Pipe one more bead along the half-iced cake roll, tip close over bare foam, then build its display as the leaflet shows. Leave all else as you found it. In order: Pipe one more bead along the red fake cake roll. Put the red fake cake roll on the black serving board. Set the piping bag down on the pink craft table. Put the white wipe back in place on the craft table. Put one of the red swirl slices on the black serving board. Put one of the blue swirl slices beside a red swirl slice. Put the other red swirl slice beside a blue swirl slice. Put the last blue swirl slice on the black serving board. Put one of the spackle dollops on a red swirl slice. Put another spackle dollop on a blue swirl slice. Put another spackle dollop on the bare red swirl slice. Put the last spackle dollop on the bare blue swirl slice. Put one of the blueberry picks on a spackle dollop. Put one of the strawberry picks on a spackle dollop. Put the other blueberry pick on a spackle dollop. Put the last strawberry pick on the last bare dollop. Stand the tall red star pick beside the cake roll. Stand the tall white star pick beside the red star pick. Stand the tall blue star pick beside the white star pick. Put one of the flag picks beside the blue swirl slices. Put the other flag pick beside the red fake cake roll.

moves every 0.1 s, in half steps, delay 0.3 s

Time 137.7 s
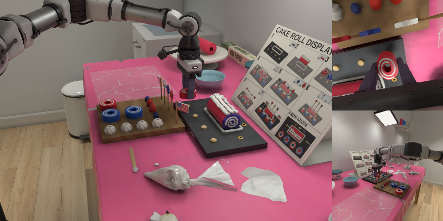C528 R518617495499600499475500597041e430545508

R500514500502500499500
R501528502
R500532500
R500526500500500500513
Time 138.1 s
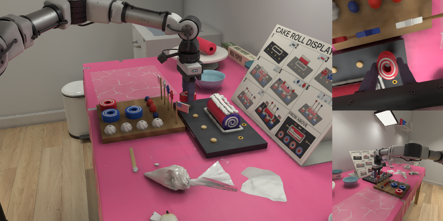C528 R519619495500600500475500597041e430546508

R500514500
hold
hold
hold
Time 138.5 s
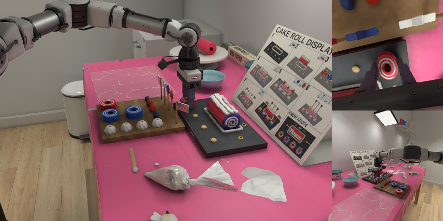C528 R519624495500600500475500597041e431549508

R498502501
R498506501
R500508500
R500508500500500500510
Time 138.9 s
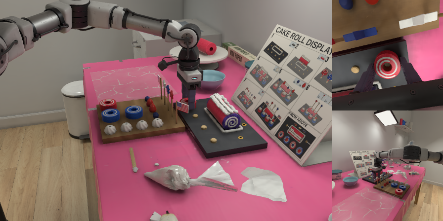C528 R519625495500600500475500597054e431549508

hold
hold
R500502500
hold
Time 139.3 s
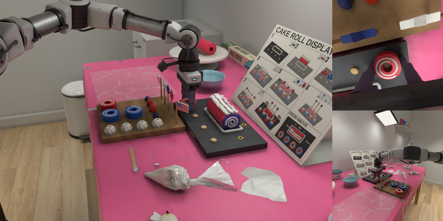C528 R518626495500600500475500597054e431550509

hold
R500496500
R500480500
R500456500e497474499
R496426499e491458499
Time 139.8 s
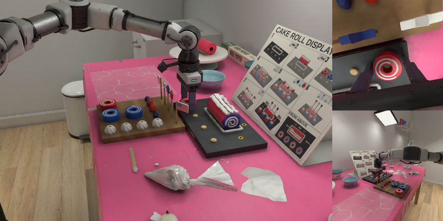C528 R518626495500600500475500597064e431550509

R488406496e483448500
R471400491e467444503
R453406487500500500503e451444507
R429430481e434452511
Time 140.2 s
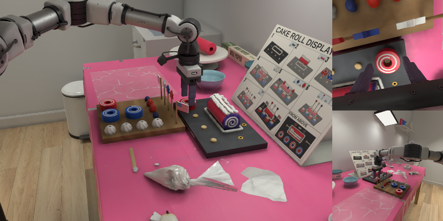C528 R518621495500600500475500597064e430545509

R410456475e420462514
R398486471e412480517
R395508470498500501500e410490516
R395530470e413500512
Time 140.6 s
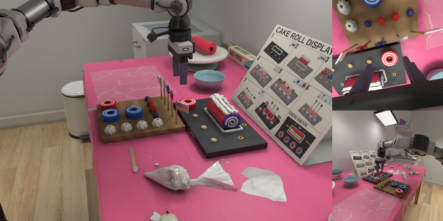C528 R509600492501600501475499597064e420534510

R402542472e420504508
R416560475
R434574481
R459570487
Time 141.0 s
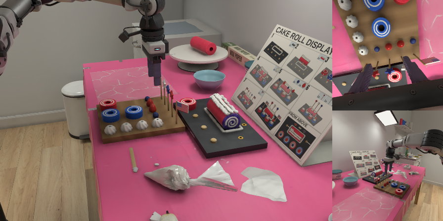C528 R489600486501600501475499597067e402531512

R481552494
R495528498
R498512501
hold
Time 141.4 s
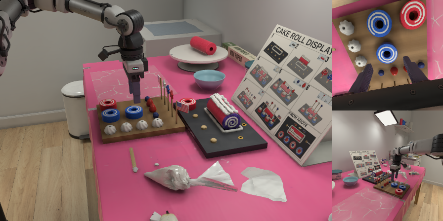C528 R475613482500600500475500597067e392536514

R500500500
hold
R500508500
R500522500e504502501
R500534500e507508502
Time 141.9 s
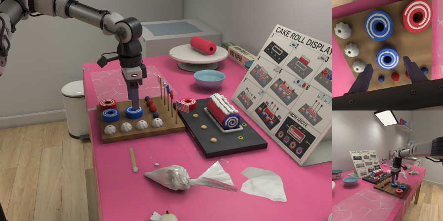C528 R474617482500600500475500597067e392538514

R501536502
R498534501
R500526500
R500518500
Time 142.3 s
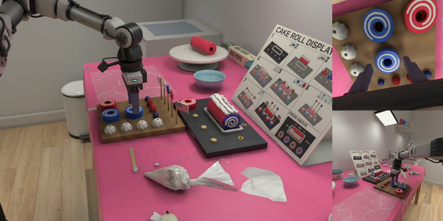C528 R474622482500600500475500597067e392539515

hold
hold
hold
R500500500500500500497
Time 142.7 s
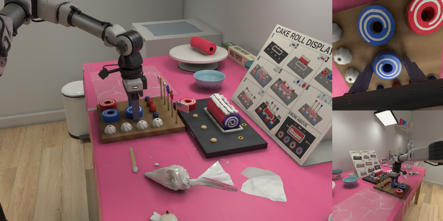C528 R474626482500600500475500597067e393542515

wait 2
R500500500500500500497
R500500500500500500497
hold
R500500500500500500497
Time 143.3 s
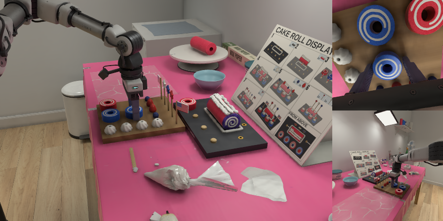C528 R474626482500600500475500597063e393543515

hold
R500500500500500500497
hold
R500500500500500500497
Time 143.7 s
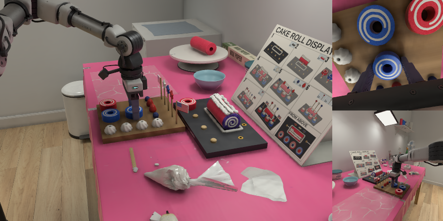C528 R474626482500600500475500597058e393543515

hold
R500488500500500500497
R502464499500500500497
R510436498500500500497
R525410497500500500497e514456491
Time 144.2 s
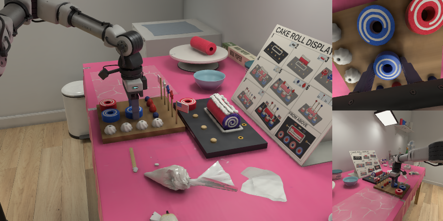C528 R474626482500600500475500597054e393543515

R547402496500500500497e536448487
R571408491500500500497
R590424489500500500497
R602440487500500500497
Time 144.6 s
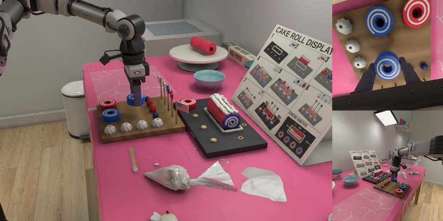C528 R477612482500600500475500597051e393537514

R610458486500500500497e604490477
R616474486500500500497e609496471
R612500487500500500497e605510468
R602536488500500500497e596532472
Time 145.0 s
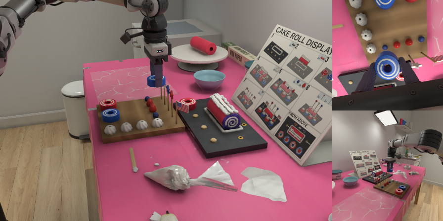C528 R493599480500600500475500597048e408531512

R580570492500500500497e577548478
R556598495501500497497e555554487
R531600497501500497500e532552495
R513582500501500497497e518538498
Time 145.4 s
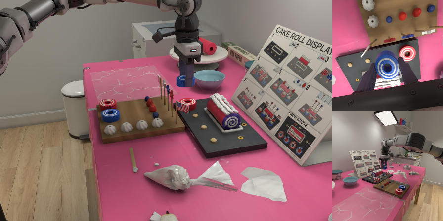C528 R518600477499600500475500597046e430533506

R503552501502500499497e507528502
R498524501500500500497e501514502
R500506500499500498497
R500502500499500498497
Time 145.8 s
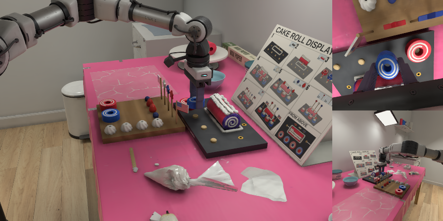C528 R523617477500600500475500597044e438543504

R500500500500500500497
R500500500500500500497
R500502500500500500497
R501514502500500500497
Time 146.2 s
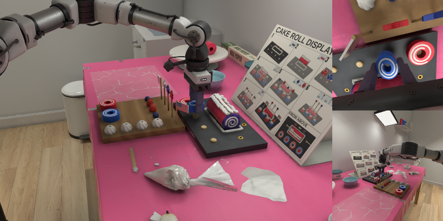C528 R523619477500600500475500597042e438544504

R501528502
R500532500
R500524500500500500513
R500512500
hold
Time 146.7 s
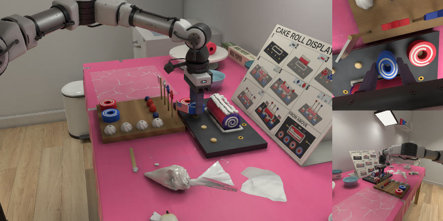C528 R524621477500600500475500597041e439546504

hold
hold
hold
R500500500
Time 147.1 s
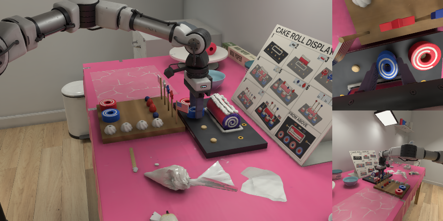C528 R524624477500600500475500597041e439548504

R500502500
R500506500
R500508500
R500508500500500500510
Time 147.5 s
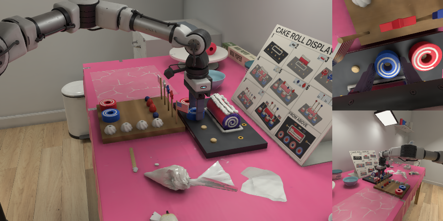C528 R523625477500600500475500597054e439548504

R500506500
hold
hold
hold
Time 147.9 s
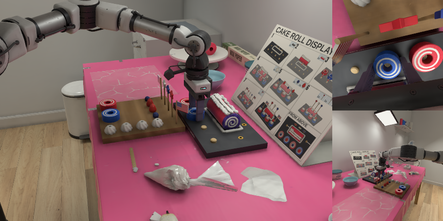C528 R523626477500600500475500597054e439549504

hold
R500496500
R500480500
R498456501e494472500
R494424502e489454500
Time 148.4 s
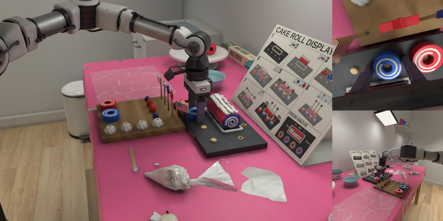C528 R523626477500600500475500597064e439549504

R485404505e479442501
R467398510
R447408513500500500503
R425434521
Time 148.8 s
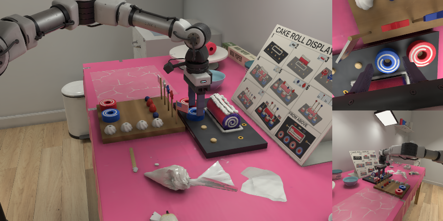C528 R523618477500600500475500597064e438544504

R405460526e410468526
R396488529e399480528
R392504531e396486523
R392518531
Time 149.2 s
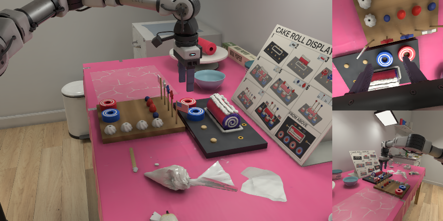C528 R513600479501600500475500597067e427534507

R390520531
R391520529
R391522529e391504499
R393526528e390500491
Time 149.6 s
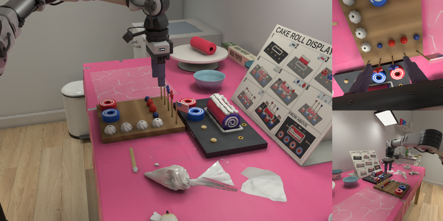C528 R492599485501600500475500597067e405531512

R394530530
R402542529
R413552525
R442554517501500502500
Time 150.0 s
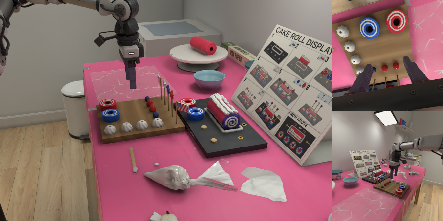C528 R470604491501600500475500597067e382532512

R469546507
R490528502
Re500498500
hold
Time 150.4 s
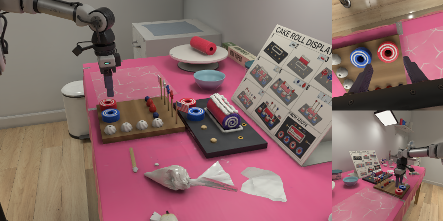C528 R452613496501600500475500597067e364537509

hold
hold
R500514500
R500528500
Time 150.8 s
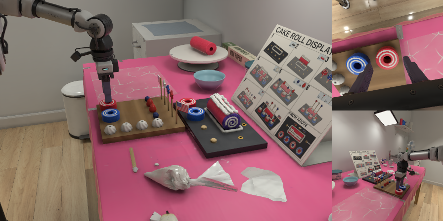C528 R451617496500600500475500597067e364538509

R500538500
R500536500
R500530500
R500522500
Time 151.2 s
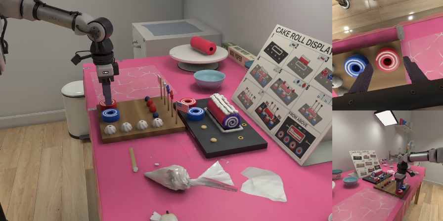C528 R451620496500600500475500597067e364540509

R500512500
hold
hold
R500500500500500500497
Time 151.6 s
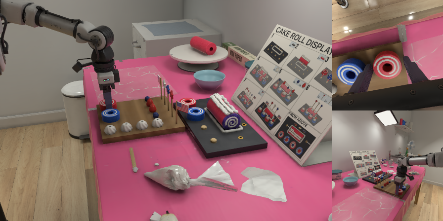C528 R451626496500600500475500597067e365543510

hold
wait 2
R500500500500500500497
hold
R500500500500500500497
